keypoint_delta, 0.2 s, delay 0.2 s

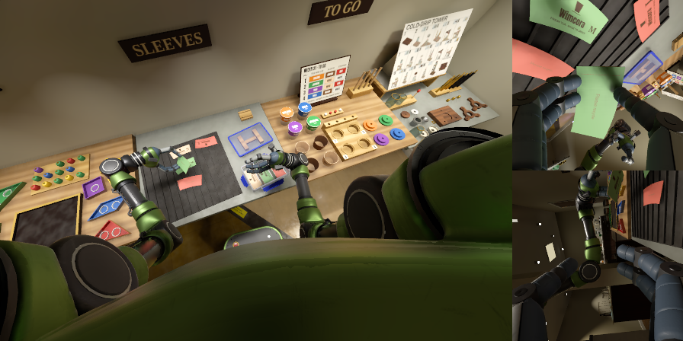R -28 649 317, -98 4 -21, 4 100 -1, 46, tips 0 -32 145, 12 31 147, -12 31 147. L -376 731 381, 63 74 23, 33 -53 78, 38, tips 0 28 145, 12 -27 146, -12 -27 146. Base. Camera 866, 0 91 41, 100 0 0

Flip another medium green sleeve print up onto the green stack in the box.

R497501499503497497499488495t500500500i500500500m500500500 L598496462547433476555443528t500497499i500503499m500503499 B500500500
